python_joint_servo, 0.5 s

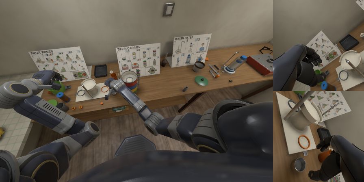R joints -34 30 2 64 -6 -45 -13, 575 100 106, 29 -7 -95, 71 68 17, 66, tips 15 7 124, 23 87 125, 6 87 125, -10 40 66, -22 39 59. L joints 4 29 29 117 12 -92 -33, 502 351 331, 33 10 -94, -94 1 -33, 27, tips 15 -25 124, 21 -68 125, 4 -68 126, -12 -68 122, -27 -71 109. Torso joints 676. Base. Camera 102 -13 743, 52 -11 -84, -21 -98 0
right.servo_j([-0.602, 0.525, 0.040, 1.119, -0.100, -0.792, -0.228])
right.gripper.move(0.066)
right.move_thumb(0.015, 0.007, 0.124)
right.move_index(0.023, 0.087, 0.125)
right.move_middle(0.006, 0.087, 0.125)
right.move_ring(-0.010, 0.040, 0.066)
right.move_little(-0.022, 0.039, 0.059)
left.servo_j([0.077, 0.512, 0.510, 2.041, 0.217, -1.611, -0.568])
left.gripper.move(0.027)
left.move_thumb(0.015, -0.025, 0.124)
left.move_index(0.021, -0.068, 0.125)
left.move_middle(0.004, -0.068, 0.126)
left.move_ring(-0.012, -0.068, 0.122)
left.move_little(-0.027, -0.071, 0.109)
torso.move(0.676)
base.move(0.000, 0.000, 0.000)

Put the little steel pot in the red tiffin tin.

right.servo_j([-0.556, 0.526, 0.012, 1.048, 0.027, -0.735, -0.401])
right.move_thumb(0.015, 0.006, 0.124)
right.move_middle(0.006, 0.086, 0.125)
right.move_ring(-0.010, 0.041, 0.066)
right.move_little(-0.021, 0.039, 0.059)
left.move_index(0.021, -0.069, 0.126)
